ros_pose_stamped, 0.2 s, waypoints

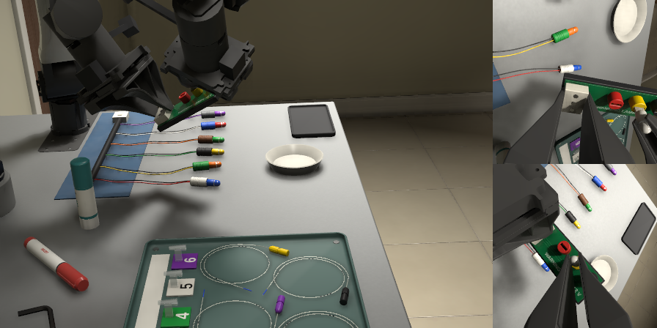R 307 47 167, 1 64 -77, 55 64 54, 9. L 265 70 118, 53 -4 -85, 80 -30 51, 21. Camera 405 -860 447, -2 91 -42, 100 0 -5
right_pose: {position: {x: 0.3072, y: 0.0468, z: 0.1667}, orientation: {x: -0.271, y: -0.900, z: -0.328, w: 0.093}}
right_gripper: {position: 0.0088}
left_pose: {position: {x: 0.2647, y: 0.0700, z: 0.1184}, orientation: {x: 0.779, y: 0.564, z: 0.209, w: 0.178}}
left_gripper: {position: 0.0209}

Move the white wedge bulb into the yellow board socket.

right_pose: {position: {x: 0.3069, y: 0.0474, z: 0.1677}, orientation: {x: -0.274, y: -0.900, z: -0.325, w: 0.099}}
right_gripper: {position: 0.0053}
left_pose: {position: {x: 0.2639, y: 0.0703, z: 0.1194}, orientation: {x: 0.777, y: 0.565, z: 0.213, w: 0.176}}
left_gripper: {position: 0.0109}
